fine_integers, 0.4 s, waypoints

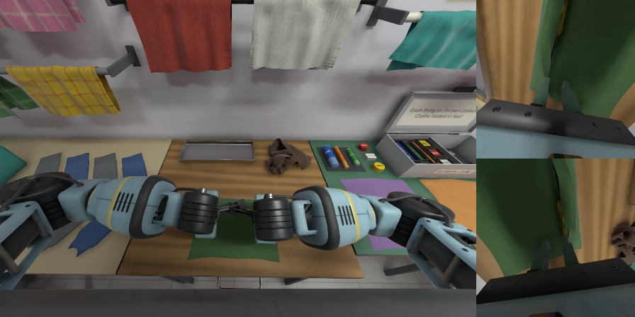R 390 -70 815, 38 -3 -92, 92 -3 38, 24. L 401 78 817, 38 1 -92, -92 2 -38, 25. Base. Head 0 48. Camera 192 0 1310, 67 0 -74, 0 -100 0
39032,-6975,81543,20295,19657,3776,2382,40146,7766,81690,-19848,20221,-3852,2464,0,0,0,-16,8393

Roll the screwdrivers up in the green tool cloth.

40079,-6896,83533,21542,20892,1736,3582,41340,7810,83552,-21054,21460,-1771,3564,4,1,0,-16,8393
